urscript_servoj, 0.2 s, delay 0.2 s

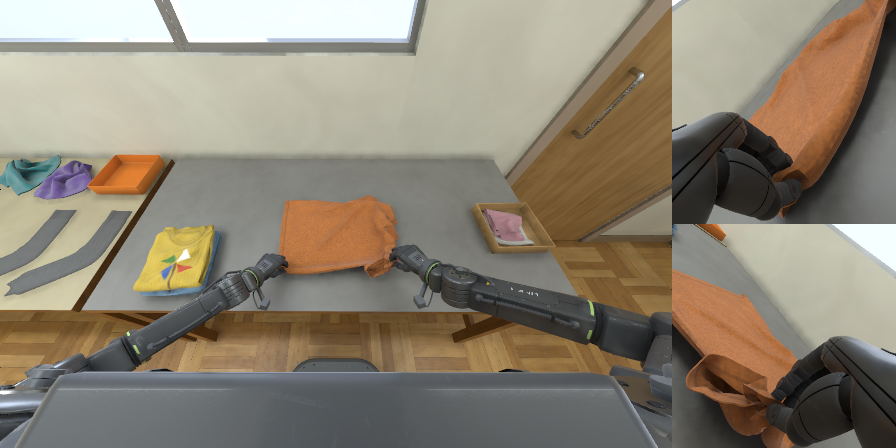R joints 28 65 -76 117 -20 -26 79, 418 -176 882, 29 18 -94, 80 50 34, 0, tips 14 36 102, 17 49 105, 4 48 105, -11 43 103, -23 46 92. L joints 3 48 -47 101 0 -17 42, 431 175 803, 27 -16 -95, -82 48 -31, 0, tips 14 -37 102, 18 -48 106, 3 -47 105, -11 -41 102, -23 -43 92. Torso joints 831. Base. Head 0 54. Camera 124 0 1491, 58 0 -81, 0 -100 0
servoj([0.4853, 1.1337, -1.3329, 2.0497, -0.3487, -0.4452, 1.3759]) # right
rq_move(255) # right
set_thumb([0.014, 0.036, 0.102]) # right
set_index([0.017, 0.049, 0.105]) # right
set_middle([0.004, 0.048, 0.105]) # right
set_ring([-0.011, 0.043, 0.103]) # right
set_little([-0.023, 0.046, 0.092]) # right
servoj([0.0605, 0.8313, -0.8235, 1.7545, -0.0034, -0.2909, 0.7289]) # left
rq_move(255) # left
set_thumb([0.014, -0.037, 0.102]) # left
set_index([0.018, -0.048, 0.106]) # left
set_middle([0.003, -0.047, 0.105]) # left
set_ring([-0.011, -0.041, 0.102]) # left
set_little([-0.023, -0.043, 0.092]) # left
set_torso([0.831])
set_base([0.000, 0.000, 0.0000])
set_head([0.0007, 0.9506])

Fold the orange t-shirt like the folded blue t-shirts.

servoj([0.4920, 1.1312, -1.3336, 2.0463, -0.3405, -0.4438, 1.3710]) # right
set_thumb([0.015, 0.046, 0.098]) # right
set_index([0.017, 0.040, 0.102]) # right
set_middle([0.003, 0.045, 0.103]) # right
servoj([0.0690, 0.8314, -0.8281, 1.7520, 0.0019, -0.2919, 0.7272]) # left
set_thumb([0.014, -0.049, 0.097]) # left
set_index([0.017, -0.038, 0.101]) # left
set_middle([0.004, -0.043, 0.103]) # left
set_base([-0.002, 0.000, 0.0000])
